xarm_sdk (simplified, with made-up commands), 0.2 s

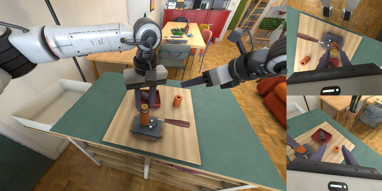R 520 -182 240, 62 33 -71, 48 -88 0, 66. L 428 11 180, 0 1 -100, -30 95 1, 38. Base. Camera 152 4 504, 72 3 -69, 5 -100 0
right.set_servo_cartesian([519.9, -182.0, 240.0, 179.7, -44.6, 28.8])
right.set_gripper_position(437)
left.set_servo_cartesian([427.7, 11.3, 179.9, 179.7, 0.2, -162.5])
left.set_gripper_position(255)
base.move(0.0, 0.0, 0.0)

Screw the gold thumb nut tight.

right.set_servo_cartesian([519.9, -181.6, 239.8, 179.7, -44.6, 28.8])
left.set_servo_cartesian([427.9, 11.1, 179.8, 180.1, 0.0, -133.5])
base.move(-0.1, 0.0, 0.0)
